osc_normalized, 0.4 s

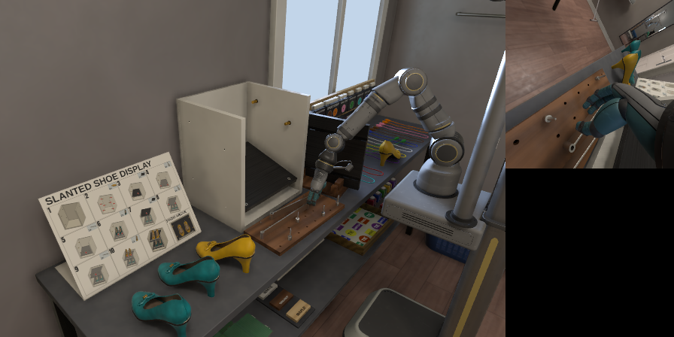R 380 297 89, 18 -14 -97, -8 98 -16, 24, tips 12 21 104, 20 58 105, 5 58 105. Base. Camera -153 1293 773, 57 -69 -45, -76 -65 2

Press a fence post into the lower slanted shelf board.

[-0.100, -0.140, 0.022, 0.167, 0.184, -0.129, 0.40, 0.000, 0.000, 0.000, 0.000, 0.000, 0.000, 0.000, 0.000, 0.000, 0.000, 0.000, 0.000]
